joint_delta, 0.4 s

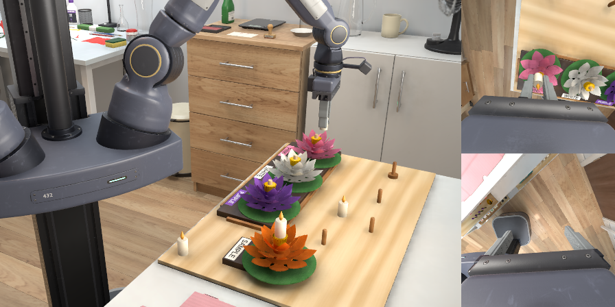R joints 9 8 -10 96 -19 70 -14, 395 -392 283, 0 0 -100, 0 -100 0, 110. L joints 48 19 -30 101 6 42 -40, 175 599 123, 0 1 -100, 63 -77 -1, 18. Torso joints 511. Base. Camera 1106 -193 585, -79 44 -42, 49 87 0

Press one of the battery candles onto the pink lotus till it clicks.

R500500500500501500499500 L500492499536497475497491 B500500500
